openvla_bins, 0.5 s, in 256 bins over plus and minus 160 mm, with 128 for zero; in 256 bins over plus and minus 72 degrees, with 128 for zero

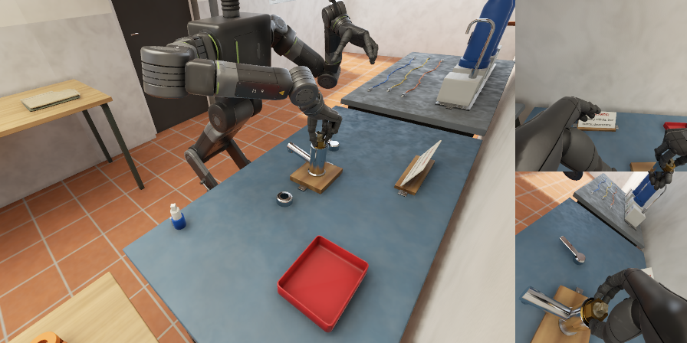R 190 -97 777, 7 80 60, 78 -42 47, 27, tips 14 27 124, 23 69 125, 7 69 125, -10 43 56, -22 41 51. L 314 -377 838, -25 96 -13, -86 -15 49, 96, tips 15 12 123, 21 -106 124, 4 -106 125, -13 -107 122, -28 -104 102. Base. Camera 546, -7 -80 -60

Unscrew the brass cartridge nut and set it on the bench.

128 128 128 121 51 70 31 128 128 128 128 128 128 128 128 128 128 128 128 128 128 128 128 128 128 128 128 128 255 128 128 128 128 128 128 128 128 128 128 128 128 128 128 128 128 128 128
